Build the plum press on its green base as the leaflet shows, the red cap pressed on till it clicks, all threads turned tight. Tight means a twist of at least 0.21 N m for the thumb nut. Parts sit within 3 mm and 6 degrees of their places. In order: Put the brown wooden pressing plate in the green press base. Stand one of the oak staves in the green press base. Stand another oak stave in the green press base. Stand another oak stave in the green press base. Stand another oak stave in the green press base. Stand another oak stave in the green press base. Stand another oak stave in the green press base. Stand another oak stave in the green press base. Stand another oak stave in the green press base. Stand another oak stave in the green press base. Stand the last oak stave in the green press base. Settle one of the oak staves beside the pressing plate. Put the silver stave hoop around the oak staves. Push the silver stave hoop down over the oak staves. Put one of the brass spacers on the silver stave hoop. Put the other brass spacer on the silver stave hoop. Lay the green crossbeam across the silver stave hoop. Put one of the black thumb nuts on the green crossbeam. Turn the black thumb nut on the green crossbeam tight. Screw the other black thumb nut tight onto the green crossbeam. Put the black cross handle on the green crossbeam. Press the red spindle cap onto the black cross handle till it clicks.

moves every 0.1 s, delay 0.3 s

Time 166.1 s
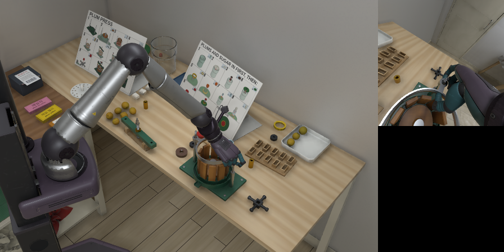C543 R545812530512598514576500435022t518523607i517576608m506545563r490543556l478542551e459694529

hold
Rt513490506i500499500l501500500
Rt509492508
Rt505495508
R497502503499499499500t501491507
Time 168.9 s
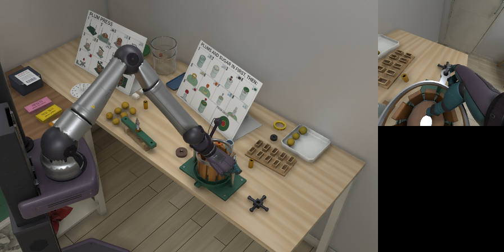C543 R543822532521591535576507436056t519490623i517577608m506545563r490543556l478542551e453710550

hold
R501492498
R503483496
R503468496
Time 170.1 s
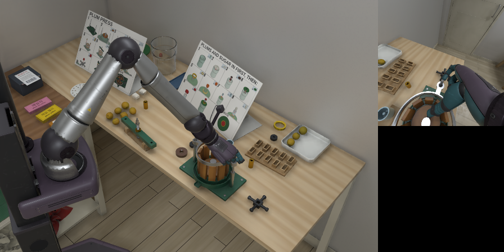C543 R544800531522591536576508435058t516488623i517576608m506545563r490543556l478542551e452684523

hold
hold
hold
R506503491502500498500
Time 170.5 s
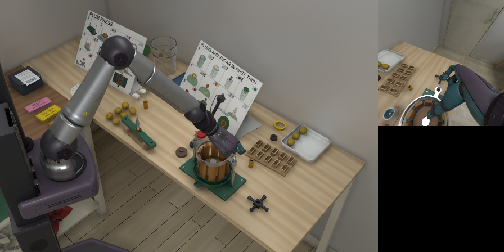C543 R544793531521591536576508436059t515487623i517576608m506545563r490543556l478542551e451680516

R514507483504500497500
R521515476505500495500
R524520474506501495500
R521525478
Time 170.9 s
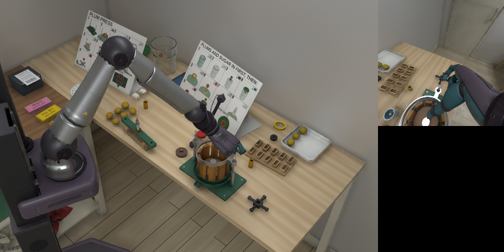C543 R545793529522590537576508436059t515487623i517576608m506545563r490543556l478542551e452681517

R516526484
R510525490t500499500
R505522494500500499500
R502518497
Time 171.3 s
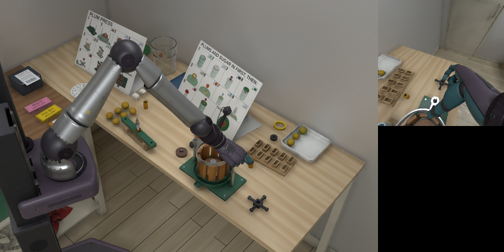C543 R552800523526587541576508436059t515487623i517576608m506545563r490543556l478542551e456687523

R500515498
R500513499
R499512499
R499512499
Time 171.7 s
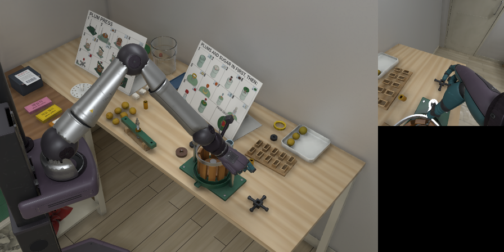C543 R554807521526587542576508436060t515486622i517576608m506545563r490543556l478542551e459698533

R499513500t497503501
R499512501t493506501
Rt488510502
R499509503t487514503
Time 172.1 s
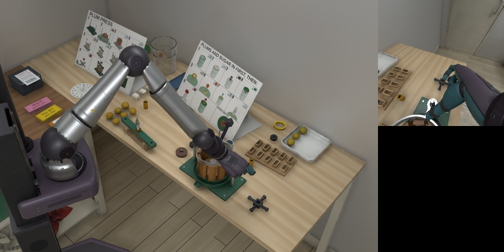C543 R554810520526587542576508436063t520482621i517576608m506545563r490543556l478542551e460700534

Rt496504501
Rt504497500
Rt506493499
Rt505495499
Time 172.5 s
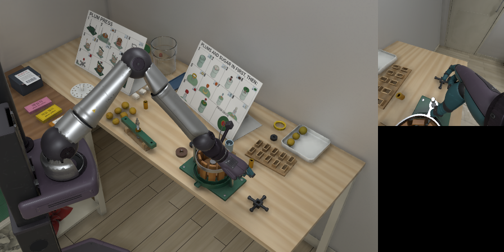C543 R554813522526587542576508436053t508493624i517576608m506545563r490543556l478542551e460703537

hold
R499496500
R498489500
R496478502e494476482
R493466504
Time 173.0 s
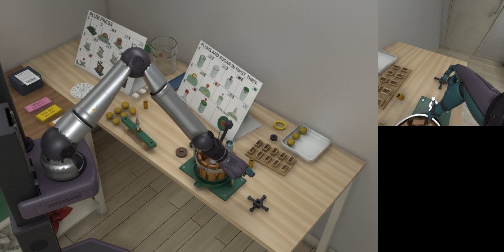C543 R554812521527587542576507436059t515487623i517576608m506545563r490543556l478542551e460703538

R489457508
R484450512
R484455513
R488469509
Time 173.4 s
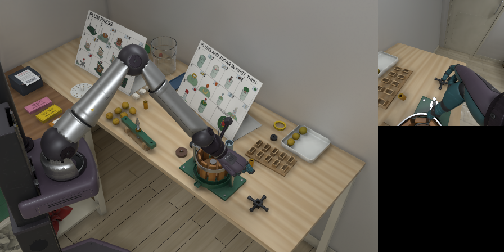C543 R553806522527587542576507435059t515486622i517576608m506545563r490543556l478542551e457694531

hold
hold
hold
hold
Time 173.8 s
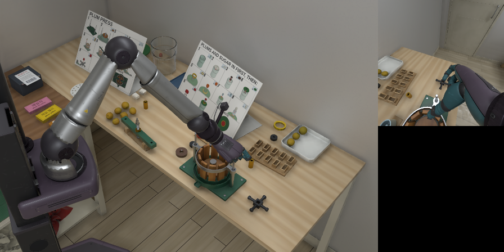C543 R549793526527587541576507435059t515486622i517576608m506545563r490543556l478542551e451683521

R499499499
hold
Ri500501502m500500501
Ri501507510m500496511r500500501
Ri502520516m499506540r500499502l500499501
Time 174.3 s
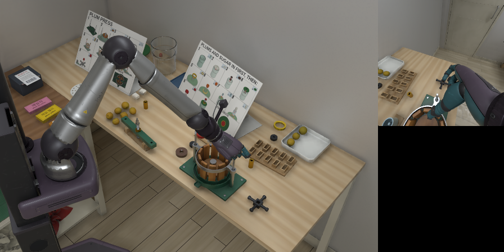C543 R548792526527587542576507436059t515486622i517576608m506545563r490543556l478542551e451683520

Rt500501500i503522513m499540558r500498506l500500503
Ri505518506m500557550l501497504
Ri505507501m501555523l500499504
Rr500500502
Ri502503500m501513499r500500502l500500502
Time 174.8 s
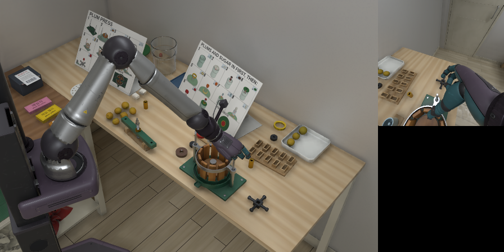C543 R548792526527587542576507436078t515487623i519598624m505561615r490542560l478541553e451682520

Rr500500502
Rt500502501i501500500m500499500r500499504l501499503
R504506506497496501500t500519502i500484501m500489500r500499503
R512515517493490503500t500518502e523510481
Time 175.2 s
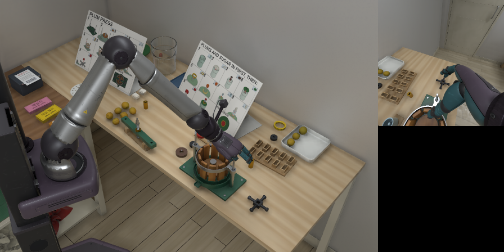C543 R548792526527587542576507436096t515488623i523604625m506605625r490541563l478540557e451682520

R520523527489485505500i500487501m500489500l500500501e535518472
R524527533487482506500t500509500i500489500m500488500e540526471
R525528535486481506500t500512500i500489500m500488500e540532478
R525529536486481505500t500513500i500490500m500488500
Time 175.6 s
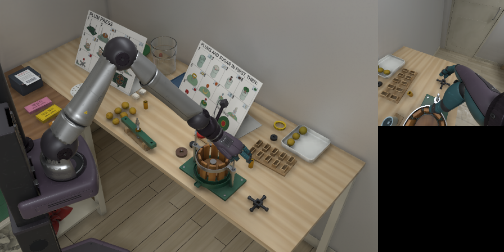C543 R550795529523589539580506440074t515504625i524590625m506595625r490540566l479539559e457685516

R525529537485480504500t500510500i500489500m500488500
R525530537485480504500t500508500i500495500m500489500
R524532536485480503500t500502500i500495500m500495500
R523536536485480503500t500503500m500496500
